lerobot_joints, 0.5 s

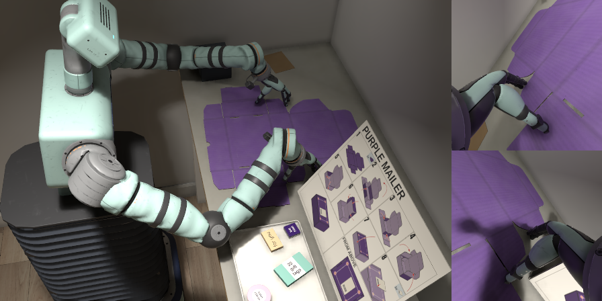R joints 58 27 -27 85 64 -102 60, 618 -124 867, -9 -1 -100, 98 18 -9, 81, tips 13 -10 103, 18 89 104, 3 89 106. L joints 55 37 -27 87 69 -98 56, 617 191 867, -9 2 -100, -98 17 9, 81, tips 13 10 103, 18 -88 105, 3 -89 105. Torso joints 206. Base. Camera 236 -927 1956, 13 65 -75, 98 -20 0
{"right_j1.pos": 57.8, "right_j2.pos": 27.2, "right_j3.pos": -27.3, "right_j4.pos": 84.5, "right_j5.pos": 63.7, "right_j6.pos": -102.1, "right_j7.pos": 60.1, "right_grip.pos": 100, "right_thumb_x.pos": 12.7, "right_thumb_y.pos": -10.5, "right_thumb_z.pos": 103.3, "right_index_x.pos": 17.8, "right_index_y.pos": 89.1, "right_index_z.pos": 104.2, "right_middle_x.pos": 3.1, "right_middle_y.pos": 88.8, "right_middle_z.pos": 105.8, "left_j1.pos": 55.0, "left_j2.pos": 36.7, "left_j3.pos": -27.0, "left_j4.pos": 87.1, "left_j5.pos": 68.8, "left_j6.pos": -98.3, "left_j7.pos": 56.3, "left_grip.pos": 100, "left_thumb_x.pos": 12.7, "left_thumb_y.pos": 10.5, "left_thumb_z.pos": 103.3, "left_index_x.pos": 17.8, "left_index_y.pos": -87.9, "left_index_z.pos": 104.7, "left_middle_x.pos": 3.2, "left_middle_y.pos": -89.3, "left_middle_z.pos": 105.5, "t1.pos": 206.3, "forward.pos": 0.0, "left.pos": 0.0, "turn_left.pos": 0.0}

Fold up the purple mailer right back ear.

{"right_j1.pos": 57.5, "right_j2.pos": 27.5, "right_j3.pos": -27.2, "right_j4.pos": 85.7, "right_j5.pos": 64.4, "right_j6.pos": -103.5, "right_j7.pos": 61.1, "right_grip.pos": 100, "right_thumb_x.pos": 12.6, "right_thumb_y.pos": -10.3, "right_thumb_z.pos": 103.3, "right_index_x.pos": 17.8, "right_index_y.pos": 89.0, "right_index_z.pos": 104.3, "right_middle_x.pos": 2.3, "right_middle_y.pos": 88.8, "right_middle_z.pos": 106.5, "left_j1.pos": 54.9, "left_j2.pos": 37.1, "left_j3.pos": -26.9, "left_j4.pos": 88.2, "left_j5.pos": 69.6, "left_j6.pos": -99.5, "left_j7.pos": 57.2, "left_grip.pos": 100, "left_thumb_x.pos": 12.7, "left_thumb_y.pos": 10.3, "left_thumb_z.pos": 103.3, "left_index_x.pos": 18.9, "left_index_y.pos": -89.7, "left_index_z.pos": 104.4, "left_middle_x.pos": 4.9, "left_middle_y.pos": -86.4, "left_middle_z.pos": 105.9, "t1.pos": 205.8, "forward.pos": -56.5, "left.pos": -12.1, "turn_left.pos": 0.1}
